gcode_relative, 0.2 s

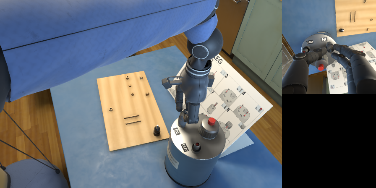R 873 -254 291, 1 6 -100, 13 99 6, 15, tips 0 -18 175, 15 21 178, -15 18 178. Base. Camera 651 -658 845, 13 67 -73, 98 -19 0

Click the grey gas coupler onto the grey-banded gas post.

G91 G1 X-1.5 Y3.5 Z19.6 A0.2 B-0.1 C0.0 S30.3
M100 (thumb) 0.0 -7.6 1.0
M100 (index) 0.0 5.6 0.1
M100 (middle) 0.0 7.7 -0.1
